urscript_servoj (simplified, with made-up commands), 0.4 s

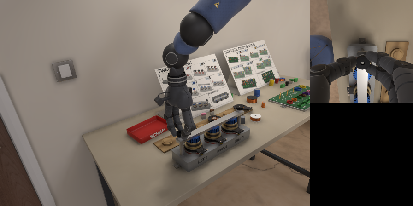R joints 144 -13 -147 100 -14 43 -141, 714 156 998, 0 0 -100, 97 -24 0, 16, tips 0 -20 176, 15 17 177, -15 20 178. Torso joints 580. Base. Camera 296 594 1382, 71 -58 -40, -66 -74 -11
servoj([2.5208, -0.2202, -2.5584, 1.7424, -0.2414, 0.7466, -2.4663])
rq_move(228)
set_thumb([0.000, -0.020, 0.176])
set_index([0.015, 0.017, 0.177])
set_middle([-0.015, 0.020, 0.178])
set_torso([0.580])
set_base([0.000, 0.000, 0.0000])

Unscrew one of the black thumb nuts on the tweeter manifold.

servoj([2.5171, -0.2147, -2.5556, 1.7415, -0.2464, 0.7476, -2.5130])
rq_move(253)
set_thumb([0.000, 0.003, 0.166])
set_index([0.015, 0.002, 0.170])
set_middle([-0.015, 0.001, 0.170])
set_base([0.000, 0.000, 0.0004])
